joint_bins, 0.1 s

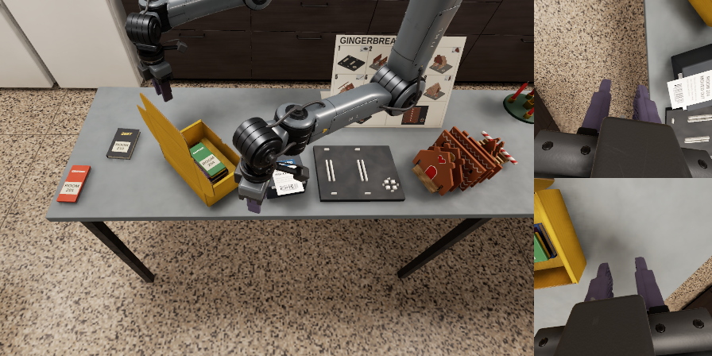R joints 15 -1 1 76 -56 -92 36, 488 -179 1015, 0 0 -100, 32 -95 0, 30. L joints -8 0 8 109 4 -101 -54, 378 304 1053, 0 0 -100, -67 -75 0, 30. Torso joints 722. Base. Camera 516 624 1678, -25 -49 -83, -91 40 3

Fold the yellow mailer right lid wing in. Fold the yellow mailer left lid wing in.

132 129 127 123 123 129 119 82 130 128 127 126 126 128 126 82 128 128 128 128
